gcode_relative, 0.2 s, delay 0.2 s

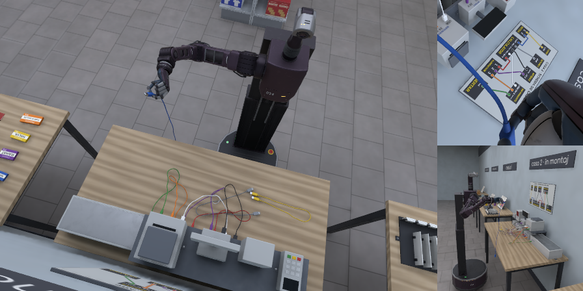R 341 -515 1339, 83 -55 -10, 55 83 0, 5, tips 15 25 91, 15 48 92, 6 38 53, -9 36 47, -19 36 42. Base. Camera 906 -161 2210, -43 -4 -90, -22 97 6

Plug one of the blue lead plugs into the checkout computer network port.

G91 G1 X-2.9 Y-0.4 Z6.3 A0.0 B0.0 C-0.5 S0.0
